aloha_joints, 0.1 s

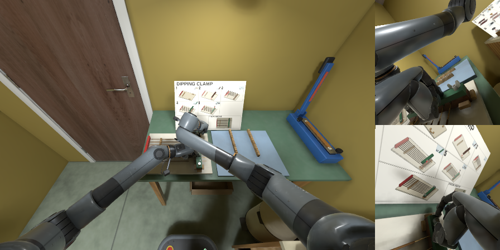R joints 42 13 -52 74 4 -92 95, 651 -62 45, -1 0 -100, 75 -66 0, 5, tips 15 31 108, 25 62 109, 6 44 75, -13 40 66. L joints 14 32 -40 106 84 -31 -54, 510 -51 51, 20 -58 -79, -26 75 -61, 0, tips 23 -44 81, 24 -50 125, 6 -44 75, -13 -40 67. Torso joints 711. Base. Head 0 46. Camera 154 1 648, 69 0 -73, 0 -100 0
[0.244, 0.554, -0.695, 1.846, 1.469, -0.545, -0.943, 0.00, 0.023, -0.044, 0.081, 0.024, -0.050, 0.125, 0.006, -0.044, 0.075, -0.013, -0.040, 0.067, 0.731, 0.233, -0.907, 1.290, 0.063, -1.613, 1.653, 0.05, 0.015, 0.031, 0.108, 0.025, 0.062, 0.109, 0.006, 0.044, 0.075, -0.013, 0.040, 0.066, 0.711, 0.000, 0.000, 0.000, 0.001, 0.798]

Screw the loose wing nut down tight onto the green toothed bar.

[0.247, 0.549, -0.699, 1.830, 1.471, -0.547, -0.953, 0.00, 0.023, -0.044, 0.080, 0.024, -0.048, 0.124, 0.006, -0.044, 0.075, -0.013, -0.040, 0.067, 0.741, 0.224, -0.905, 1.267, 0.070, -1.618, 1.654, 0.00, 0.024, 0.036, 0.106, 0.025, 0.061, 0.109, 0.006, 0.044, 0.075, -0.013, 0.040, 0.067, 0.711, 0.000, 0.000, 0.000, 0.001, 0.798]
